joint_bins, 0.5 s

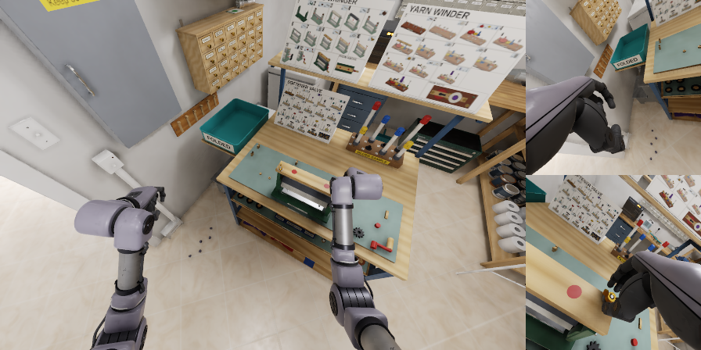R joints 26 2 95 -15 -82 26, 609 -330 239, 10 0 -100, 88 -47 9, 28, tips 15 24 124, 22 67 126, 5 66 125, -11 41 62, -27 39 56. L joints 13 21 126 13 -99 17, 488 357 290, 4 3 -100, -99 -14 -4, 17, tips 16 -24 108, 23 -69 110, 5 -44 74, -11 -40 66, -27 -38 60. Torso joints 649. Base. Head 0 55. Camera 232 0 852, 57 0 -82, 0 -100 0

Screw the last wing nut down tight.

129 131 140 132 116 125 70 128 130 128 128 128 128 128 128 128 128 127 131 128 127 129 128 128 128 128 128 128 47 128 128 128 128 128 128 128 128 128 128 128 128 128 128 128 128 128 128 128 128 128
